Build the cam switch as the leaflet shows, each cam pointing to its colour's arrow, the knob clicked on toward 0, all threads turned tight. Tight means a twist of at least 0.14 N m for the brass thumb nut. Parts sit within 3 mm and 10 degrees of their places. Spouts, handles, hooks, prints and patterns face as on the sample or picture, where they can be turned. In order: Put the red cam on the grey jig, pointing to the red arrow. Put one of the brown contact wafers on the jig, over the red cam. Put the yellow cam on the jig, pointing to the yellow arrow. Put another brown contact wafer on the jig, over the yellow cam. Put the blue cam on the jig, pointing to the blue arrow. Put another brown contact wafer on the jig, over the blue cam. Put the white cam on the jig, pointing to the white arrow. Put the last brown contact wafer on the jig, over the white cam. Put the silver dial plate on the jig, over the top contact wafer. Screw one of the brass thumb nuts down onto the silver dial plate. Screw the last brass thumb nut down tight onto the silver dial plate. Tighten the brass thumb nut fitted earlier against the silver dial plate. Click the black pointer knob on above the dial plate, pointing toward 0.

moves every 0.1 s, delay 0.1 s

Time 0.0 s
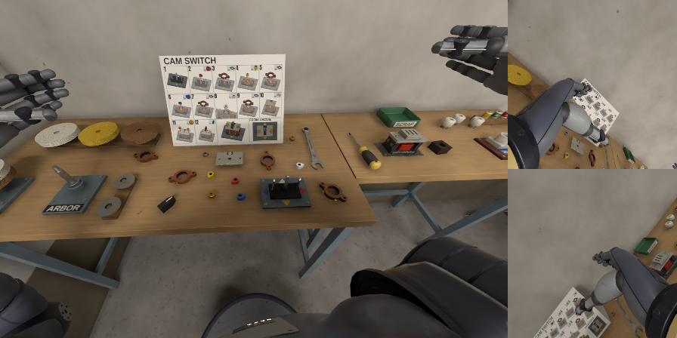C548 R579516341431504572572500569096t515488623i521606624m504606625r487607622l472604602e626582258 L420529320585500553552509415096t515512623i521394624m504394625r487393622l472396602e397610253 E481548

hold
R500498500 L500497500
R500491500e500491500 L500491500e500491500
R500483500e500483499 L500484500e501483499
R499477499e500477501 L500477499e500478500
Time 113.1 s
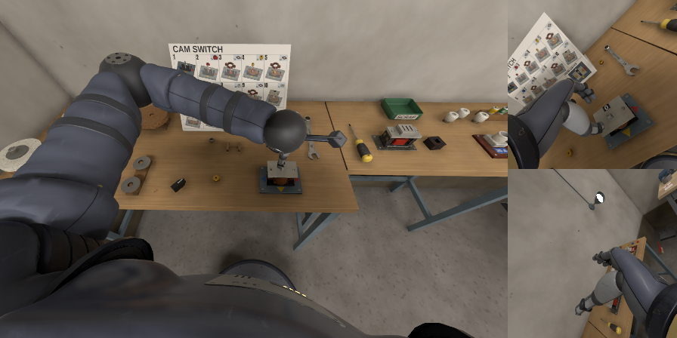C556 R624514283480504598598500520096t515488623i521606624m504606625r487607622l472604602e618580188 L518601335499600501489501401049t515486625i524422626m506423626r490460566l479461559e438546337 E514556

L446491521500530500500t500500499i500503499m500503499e409493471
L441498512500531499500t500496499i499507499m500506499r500500498l500499499e410499458
L441504501499532500500t500499500i500501500m500502500r499500500l500500501e417505449
L443511491500532500500t500494499i500502500m500502499r500500499l500500499e429508443
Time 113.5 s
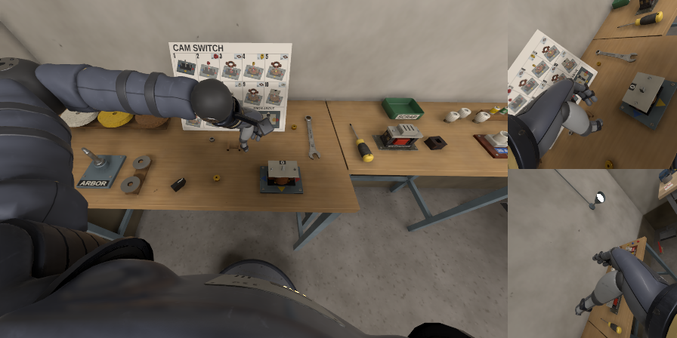C556 R624514283480504598598500520096t515488623i521606624m504606625r487607622l472604602e619580187 L493597344500600500443500418034t515479624i523430625m506430625r490460565l479461559e402543325 E514556

L446518483500531500500t500499500i500499500m500498500r500500501l500500501e441508441
L455524478500530500500
L465528477500527500500
L477530482500523500500
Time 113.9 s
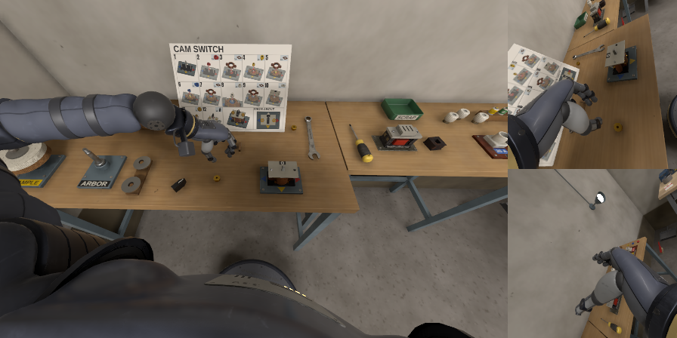C556 R624514283480504598598500520096t515488623i521606624m504606625r487607622l472604602e619580188 L474604337500600500415500447032t515477624i524429625m506429625r490460566l478461560e377547301 E514556

L487528488500519500500
L494523494500512500500
L498517498500506500500
L499509500500503500500
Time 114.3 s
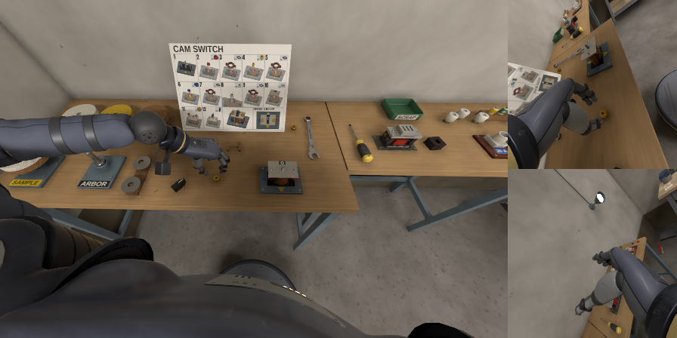C556 R624514283480504598598500520096t515488623i521606624m504606625r487607622l472604602e619580187 L467616331500600500404501473033t515477624i524429625m506429625r490460566l478461560e372550294 E514556

hold
hold
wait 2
L500503500
L501507500
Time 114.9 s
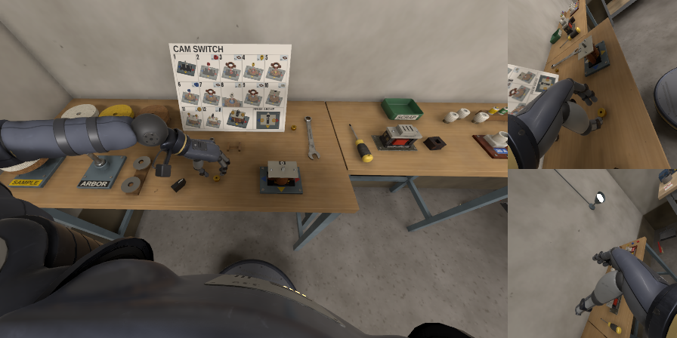C556 R624514283480504598598500520096t515488623i521606624m504606625r487607622l472604602e619580187 L466618331500600500403500475033t515477624i524429625m506429625r490460566l478461560e373550295 E514556

L501512500
L500516500
L500517500
L500515500t500497500i500503500m500504500
